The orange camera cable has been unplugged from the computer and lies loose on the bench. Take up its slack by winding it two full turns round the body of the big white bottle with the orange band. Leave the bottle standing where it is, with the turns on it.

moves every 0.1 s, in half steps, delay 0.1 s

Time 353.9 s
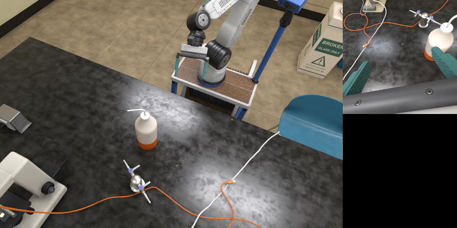C556 R525685421488567427401498514110

hold
R509510486497502495500
R523526464491504486492
R537544443489508476500
R548558426489512470493
R552566417490514465500
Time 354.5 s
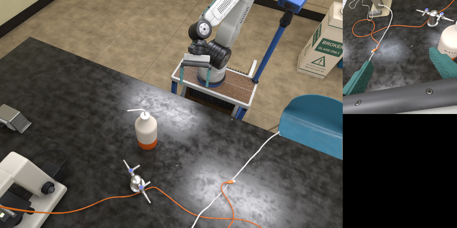C556 R533694409495564423403515520095

R554570417494516464492
R554572419500516471500
R554572419506516480492
R560572426511510494500
R566576437514502507492
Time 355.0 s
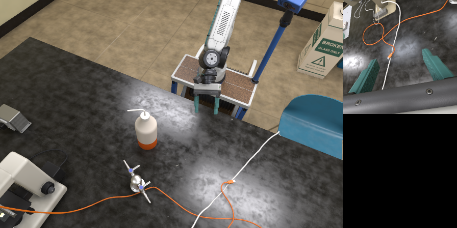C556 R548714387497566425412534533079

R571576442514498517500
R574576445512498520493
R575574447511498522500
R572572446507498525492
R572572446505506522500
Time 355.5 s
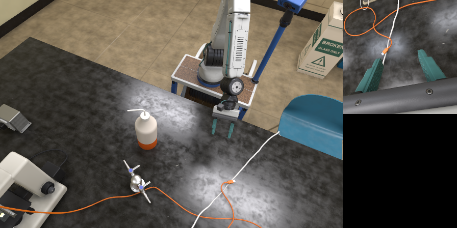C556 R569736371484573433407512535056

R572574446503518514492
R571574448502528508500
R569574448500534508493
R567572451498538509500
R566570453498540509492
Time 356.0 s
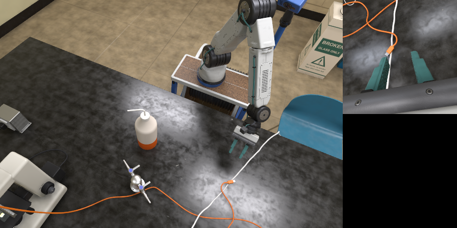C556 R588756357458570442420502560041

R555558460497536507500
R541544471497528505500
R525524482497516503500
hold
R500500500
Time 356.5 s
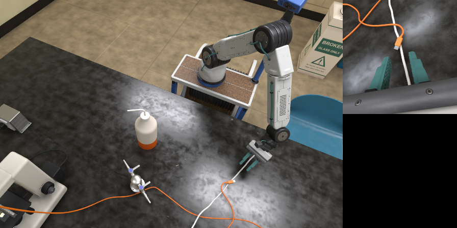C556 R598767350444567452435500576033

R498498500500500500500
hold
R500500500
R495516497
R488540492498500500500
R483558489
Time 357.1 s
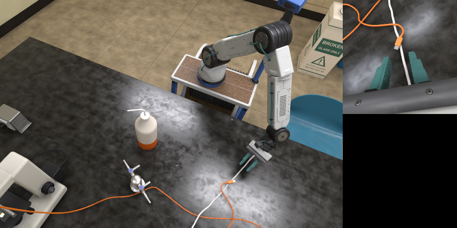C556 R597769349444567452435500576033

R483566487498500498500
R488560490500500498500
R493548497502498500500
R498530500502498502500
hold
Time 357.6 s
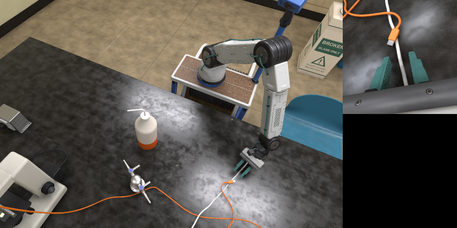C556 R594785347444567451435500576033

hold
R500500500500500500467
R500500500
hold
hold
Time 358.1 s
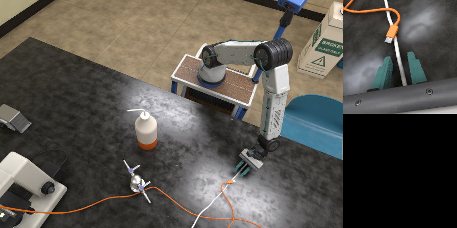C556 R594785347444567451435500576006

hold
hold
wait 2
R480498521
R462496541
R452496551
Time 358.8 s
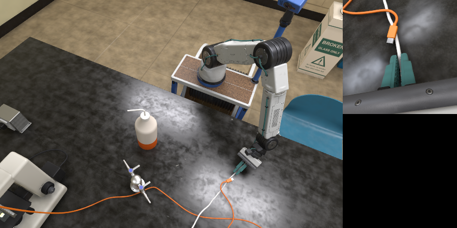C556 R590785351444567451434500576006

R452490553
R467462536
R488438511
R522444477
R552466446
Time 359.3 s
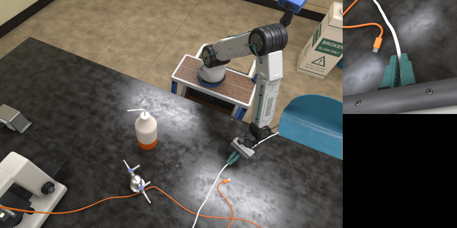C556 R585774357444567451434500576006

R565486431
R565500431
R550524446500500500500
R533546464
R517552482
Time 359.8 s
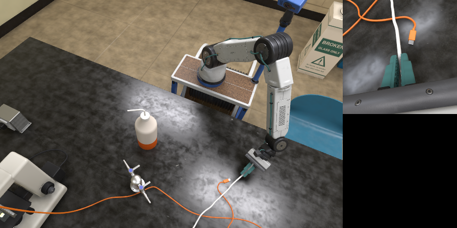C556 R599778341443567452435499576006

R503546497500500498527
R498528502
R500508500
hold
hold
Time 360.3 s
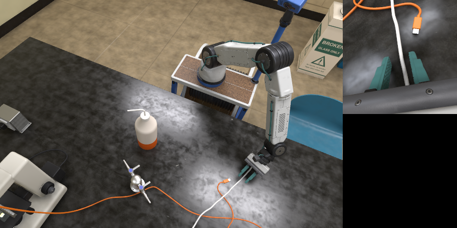C556 R600784341444567452435500576033

hold
R496468501
R490440500498504502500
R465444497498516502500
R438464495500528502500
R427478493500534500500
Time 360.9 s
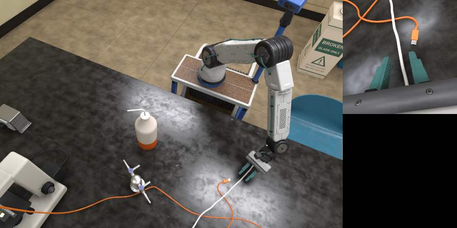C556 R594774340439566456442500581033

R429488495500534500500
R442494496500528500500
R459494499500520500500
R479496498500510500500
hold
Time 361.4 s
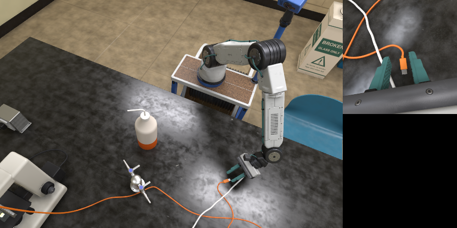C556 R579771339431567473464500593033

hold
hold
R496518499498502500500
R493538495
R493548495498502498500
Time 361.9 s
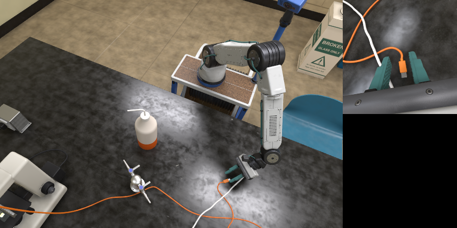C556 R578776338430566474465501594033

R493544497500502498500
R496538499
R500530500502500502500
R500518500
hold
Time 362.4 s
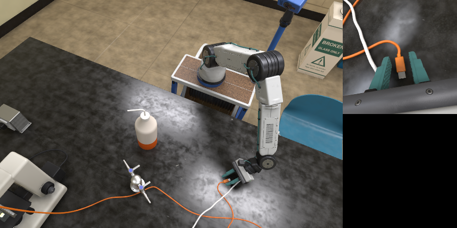C556 R577785338430567475466500594033

hold
R500498502500500500467
hold
hold
hold
hold
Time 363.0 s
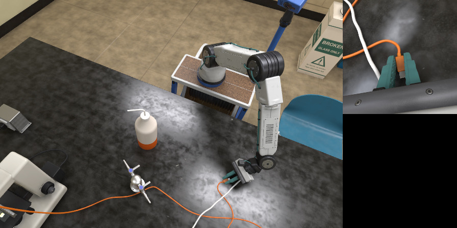C556 R577785338430567475466500594015

hold
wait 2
R498486490502470508500
R496470482505438515500
R497458478508418519500
R499454476512406520500
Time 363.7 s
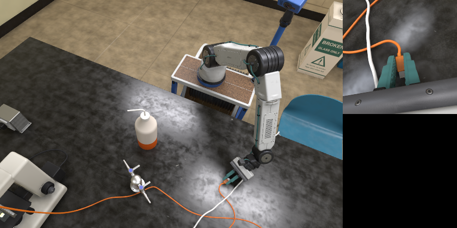C556 R576779335439562451432492573015

R499452478515404521500
R502452479515406521500
R502454483516410525500
R501454485517412531500
R499454486516414537500
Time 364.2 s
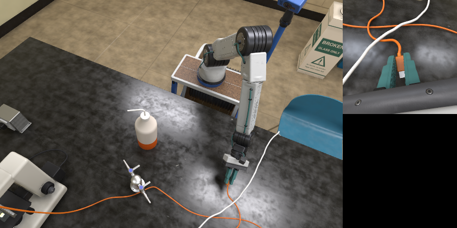C556 R577766330482563424407465492015

R492456490516418544500
R461462500518426555500
R426470510520434563500
R397476518521440567500
R384482523522446565500
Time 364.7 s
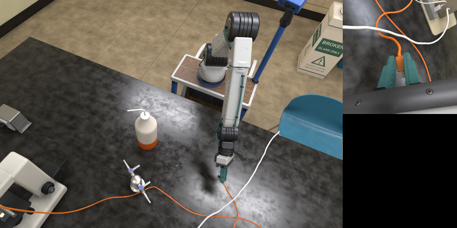C556 R561757331496573431463435433015

R412488519516462546500
R451494511509480525500
R467496507507488515500
R471496506507490513500
R470496504507490513500
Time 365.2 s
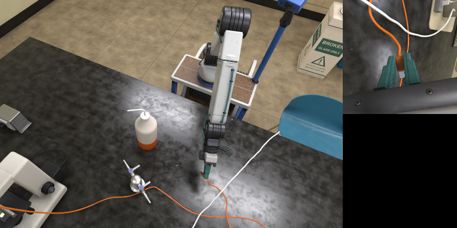C556 R546755334491578438498438422015

R473496506507488513500
R473498508507488513500
R471498506507486513500
R469498507507486513500
R447494511514476519500
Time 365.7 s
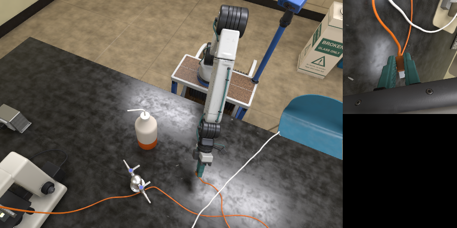C556 R538755336487580442515444419015

R416492518525458531500
R395492525534446536500
R384492529538440535500
R380494530540434532500
R379496528541428528500
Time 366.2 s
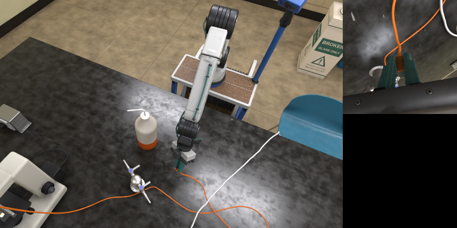C556 R509753342487591462568481430015

R378496524542424522500
R376496523538422516500
R376498521534420513500
R374498523525420511500
R375500527519422512500
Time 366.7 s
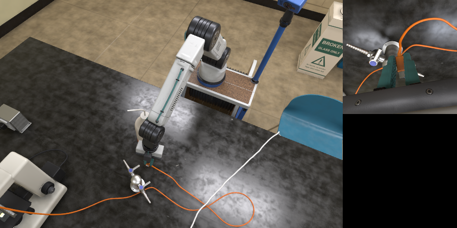C556 R474752349492599485600507495015

R379500538512422516500
R384502550506422519500
R386500559503422524500
R387502565502422528500
R388500567503420532500
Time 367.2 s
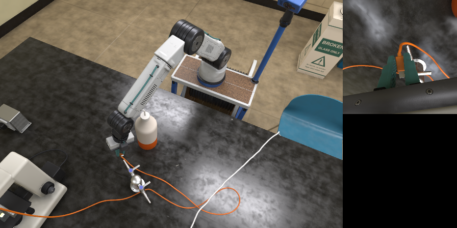C556 R441752363484597483573523564015

R387498565506420538500
R390498569511422541500
R393500574514424544500
R396500580518424547500
R402500587520434547500
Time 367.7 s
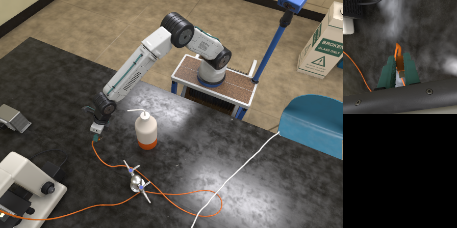C556 R411752383464590474498527596015

R408502594517456541500
R412500597510478535500
R415502600502498526500
R416502602496514519500
R418504602493518516500
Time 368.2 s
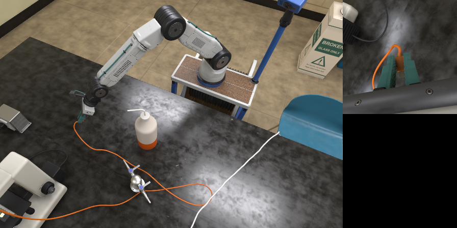C556 R386753410444578473476516596015

R418504602493518514500
R416506602495518513500
R415506600497518513500
R413504601498516511500
R416506594498514509500
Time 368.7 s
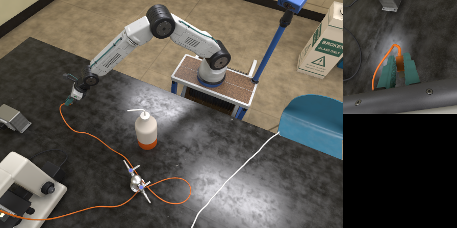C556 R362755438431570479489519598015

R431504576499512506500
R452504551499510504500
R477500525
hold
hold
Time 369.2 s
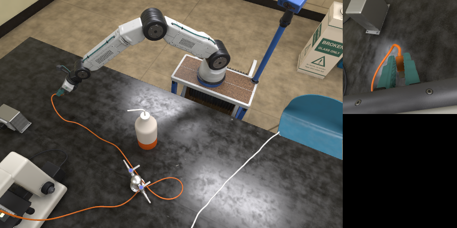C556 R351755449428567483496519598015

hold
R480498529500504502500
R457498558500508502500
R444498580500510500500
R436496592500512502500
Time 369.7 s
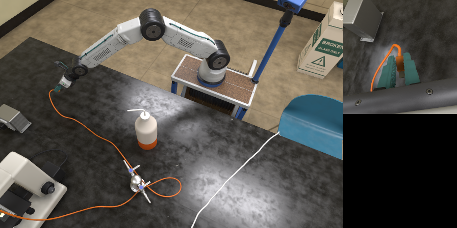C556 R343755460427567487500519598015

R436496602500514502500
R440498603500514500500
R444498608500514500500
R450502609500514502500
R459502613500514502500
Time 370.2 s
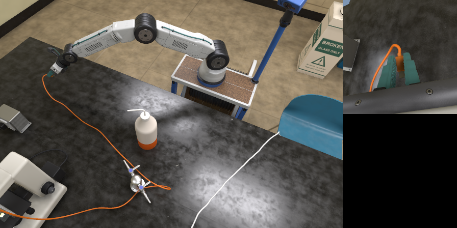C556 R326755490426567497513519597015

R472502615500514502500
R490502617500514502500
R514506614500514500500
R542504608500514500500
R567504594500512500500
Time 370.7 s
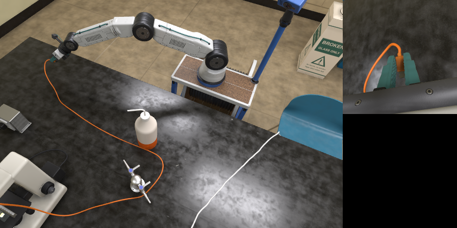C556 R327756521426566506526520595015

R589504571502510500500
R602506547502508500500
R611506519
R609508495500502498500
R590506483500500498500
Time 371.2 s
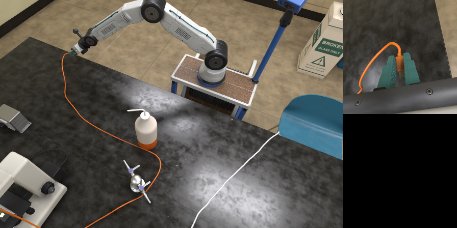C556 R354758532426566511531519593015

R566504482
R534502487
R509500494500500498500
R500502498
hold
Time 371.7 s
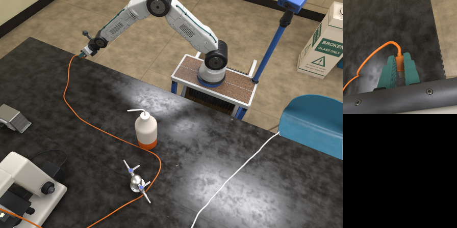C556 R363758529426567510531519593015

hold
R530500479500498500500
R564500455500494500500
R589494438500492500500
R603498429500492498500
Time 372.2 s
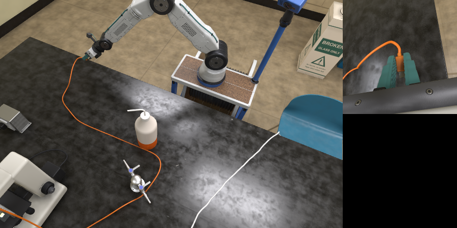C556 R376758521426567508527519594015

R610498423502490498500
R612500423499488496500
R612500423499488494500
R612500423501488494500
R614500420500486492500
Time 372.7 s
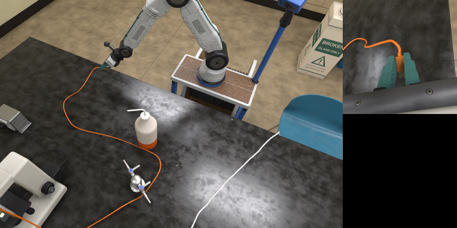C556 R407758500428569500518518597015

R614502420499484488500
R614502420499484486500
R614502420501482484500
R616502420502480481500
R618502419502480479500
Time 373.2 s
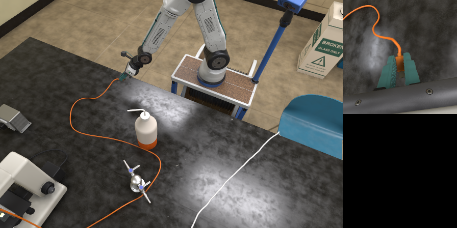C556 R439758478438578490504515599015

R618502419503478475500
R618504419506474472500
R618504419508472472500
R619502417510470471500
R621502415511468473500
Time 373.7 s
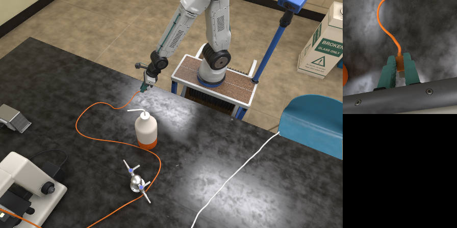C556 R472759458462591484483510598015

R621502417513466473500
R620502419513464475500
R620500419512462479500
R618500421511460483500
R616500422510458488500
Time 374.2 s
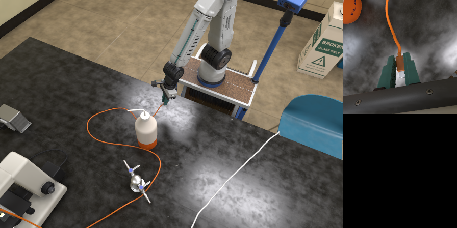C556 R505760436486598488452504588015

R614500422505456493500
R616500422501456496500
R616500420498458498500
R616500420492458500500
R615500418486458501500
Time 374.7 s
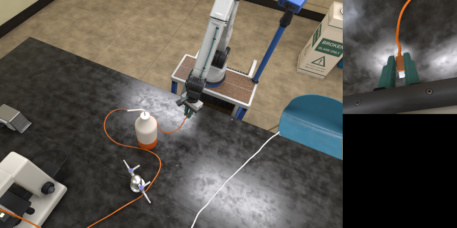C556 R537760415492598484422504562015

R615502418482458504500
R615504418476460503500
R617502415474464502500
R619502415471466500500
R621504415471468498500
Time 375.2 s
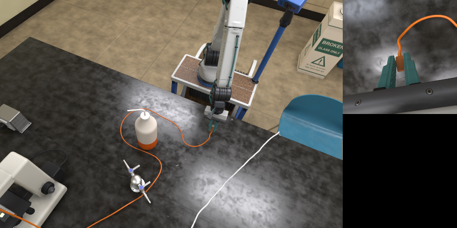C556 R568761393498593462405510529015

R621506415471470498500
R625506416472474496500
R627506417474476495500
R625506418474476495500
R622508419478478494500
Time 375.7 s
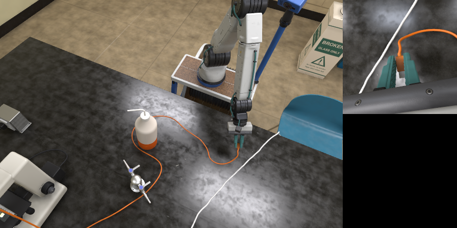C556 R601763371512581442401516501015

R620510419480480494500
R620512419482482494500
R620512421486484493500
R618512421489484494500
R618514421489484494500
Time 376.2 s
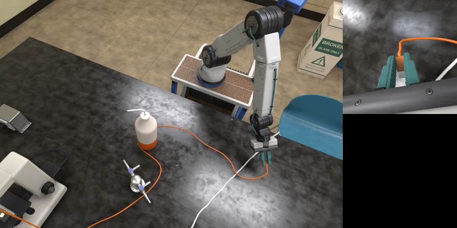C556 R633766350526571435404520483015

R614514422490486494500
R609514427493488495500
R591512439493492497500
R566508457495494497500
R536502476
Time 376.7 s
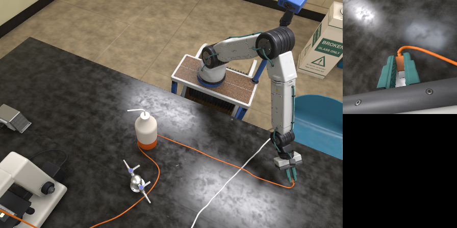C556 R659770333534566433406521473015

R514500491498498498500
R504500499
hold
hold
hold
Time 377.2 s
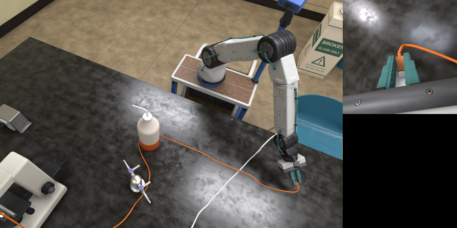C556 R661770332535566433406521472015

hold
hold
hold
hold
hold
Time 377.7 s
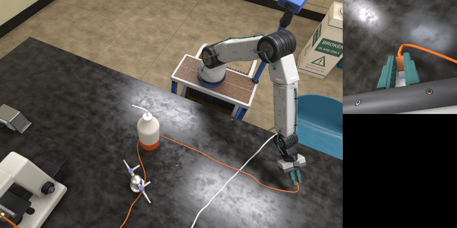C556 R661770332535566433406521472015

R462494502500502500500
R419490505498506502500
R385488506500512502500
R364486507502518502500
R354484507502522500500
